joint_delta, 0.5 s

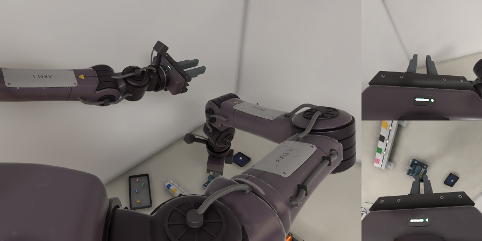R joints 86 52 -107 81 -59 -9 -135, 578 -348 79, 23 -6 -97, 93 -28 24, 9. L joints 103 -8 -122 61 11 -12 -79, 672 -290 400, 59 -80 -10, -78 -53 -31, 22. Torso joints 776. Camera -83 -211 763, 81 -3 -59, -5 -100 -2

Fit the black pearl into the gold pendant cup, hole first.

R494480504487497497520491
